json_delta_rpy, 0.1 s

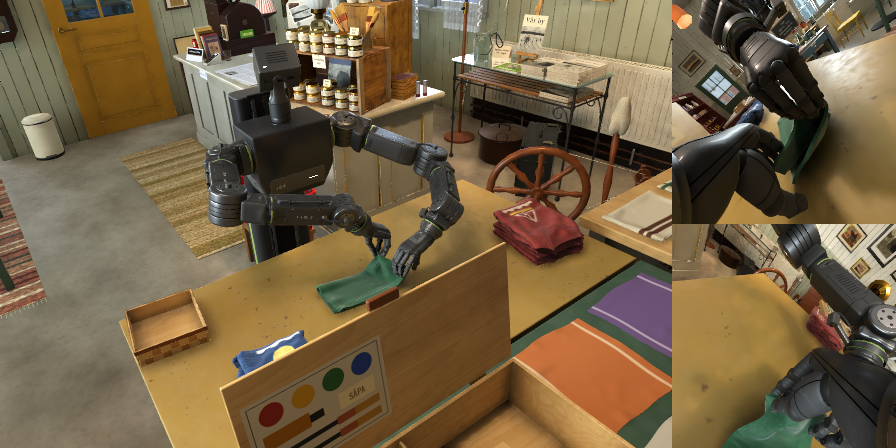R 473 62 71, 0 3 -100, 7 100 3, 0, tips 11 31 105, 18 42 105, 2 44 108, -10 39 102, -23 40 92. L 558 97 44, 1 -22 -98, -1 98 -22, 49, tips 13 -9 105, 18 -70 105, 3 -70 105, -10 -70 102, -23 -72 92. Base. Camera 1469 -597 888, -76 40 -52, 51 86 -8

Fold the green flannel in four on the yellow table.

{"left": {"position": {"x": 0.1, "y": 0.4, "z": -3.1}, "rotation": {"roll": -0.6, "pitch": -0.1, "yaw": 0.0}}}
